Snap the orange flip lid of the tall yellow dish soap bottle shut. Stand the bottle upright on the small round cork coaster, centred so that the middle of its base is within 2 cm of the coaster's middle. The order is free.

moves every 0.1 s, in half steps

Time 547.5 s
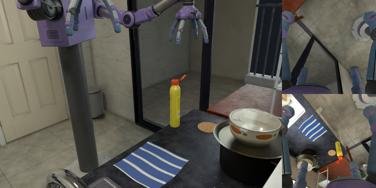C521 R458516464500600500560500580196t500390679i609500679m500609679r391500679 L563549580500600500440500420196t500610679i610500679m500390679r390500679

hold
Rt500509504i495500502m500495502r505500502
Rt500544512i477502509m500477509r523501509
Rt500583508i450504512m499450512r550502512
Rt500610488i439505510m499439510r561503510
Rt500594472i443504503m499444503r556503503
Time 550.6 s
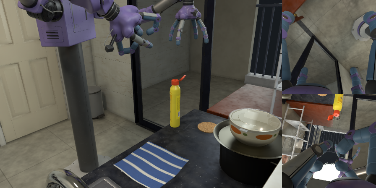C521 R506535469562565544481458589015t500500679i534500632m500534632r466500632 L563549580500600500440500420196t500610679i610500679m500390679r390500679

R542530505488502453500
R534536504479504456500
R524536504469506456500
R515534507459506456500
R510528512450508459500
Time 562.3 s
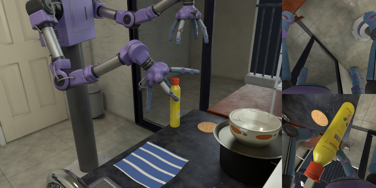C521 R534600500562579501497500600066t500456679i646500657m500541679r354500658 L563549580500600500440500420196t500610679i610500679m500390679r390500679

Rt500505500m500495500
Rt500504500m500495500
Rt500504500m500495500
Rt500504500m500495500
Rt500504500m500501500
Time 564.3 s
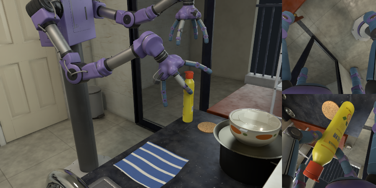C521 R551591496561579502497500600049t500464678i627500672m501532678r382500675 L563549580500600500440500420196t500610679i610500679m500390679r390500679

R583500476
R573502480i495500502r502500501
R560506484498500498500
R547510486
R532512491i496500502
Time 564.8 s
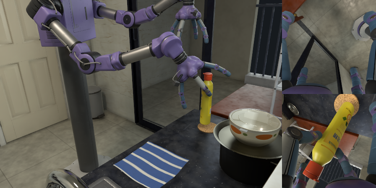C521 R569593491561579502496500600049t500464678i620500675m500532678r385500677 L563549580500600500440500420196t500610679i610500679m500390679r390500679

R519508495498500500500
R511504498
hold
hold
hold
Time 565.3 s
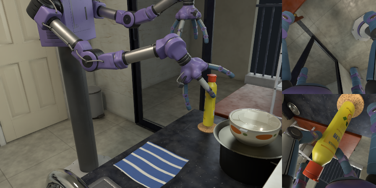C521 R572594490561579502496500600049t500464678i617500677m500532678r385500677 L563549580500600500440500420196t500610679i610500679m500390679r390500679

R500508500
R500516500
R500518502
R500514502
R500510500
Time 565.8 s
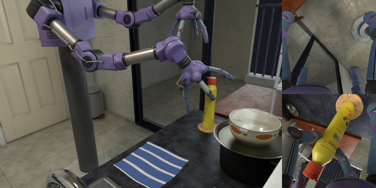C521 R572598490561579502496500600049t500464678i617500677m500532678r385500677 L563549580500600500440500420196t500610679i610500679m500390679r390500679

R500506500
hold
hold
R500502500t500508497i499500500m499489496
Rt500499500i500499500m500499500
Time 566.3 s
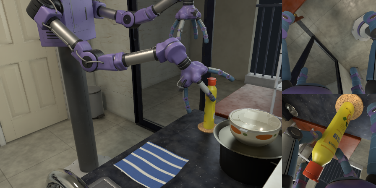C521 R572598490562579502496501600049t500464678i616500677m500532679r385500677 L563549580500600500440500420196t500610679i610500679m500390679r390500679

Rt500498500i501500500m500502500
Rt500496500i501500500m500504500
Rt500490500i508500496m500513500r491500496
Rt500487500i516500491m500517500r483500491
Rt500493500i517500490m500512500r483500490
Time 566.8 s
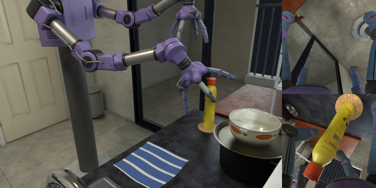C521 R572598490561579502496500600075t500452679i627500672m500546679r374500672 L563549580500600500440500420196t500610679i610500679m500390679r390500679

Ri516500490r484500489
Ri512500491r485500489
Ri511500491r489500492
Rm500499500r492500494
Ri505500496r496500497
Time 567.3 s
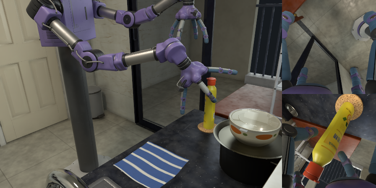C521 R572598490561579502496500600078t500452679i644500659m500549679r356500659 L563549580500600500440500420196t500610679i610500679m500390679r390500679

hold
hold
R496496499t500488500m500513500
R492492499t500476500i501500499m500525500
R482482499t500476500m500525500
R476472500
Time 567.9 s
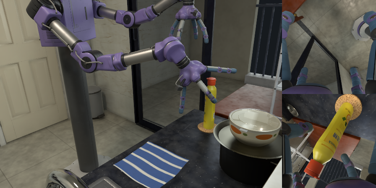C521 R570597490561579502497501600117t500431679i644500659m500568679r354500658 L563549580500600500440500420196t500610679i610500679m500390679r390500679

R465460500t500494500
R458456499
R452450497
R447446499
R443444498502498500500
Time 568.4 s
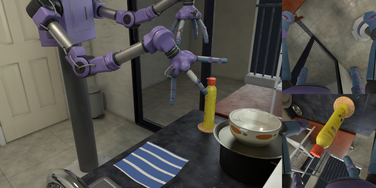C521 R559584490562579501497501600129t500426679i644500659m500574679r354500658 L563549580500600500440500420196t500610679i610500679m500390679r390500679

R441444498
R440444497
R443444498
R456458498
R472472499
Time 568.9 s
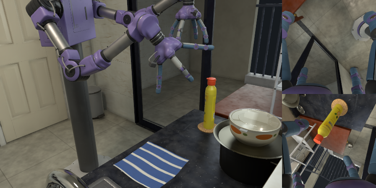C521 R544570489562578502496501600129t500426679i644500659m500574679r354500658 L563549580500600500440500420196t500610679i610500679m500390679r390500679

R486488500
R496496499
hold
hold
hold
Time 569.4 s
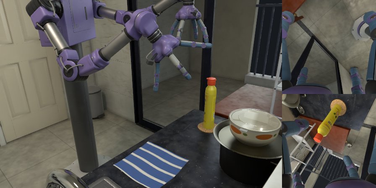C521 R542568489562579502496500600129t500426679i644500659m500574679r354500658 L563549580500600500440500420196t500610679i610500679m500390679r390500679

hold
hold
hold
hold
hold
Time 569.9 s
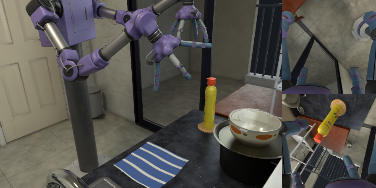C521 R542568489562579502496500600129t500426679i644500659m500574679r354500658 L563549580500600500440500420196t500610679i610500679m500390679r390500679

hold
hold
hold
hold
hold
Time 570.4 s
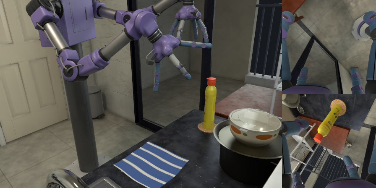C521 R542568489562579502496500600129t500426679i644500659m500574679r354500658 L563549580500600500440500420196t500610679i610500679m500390679r390500679

done
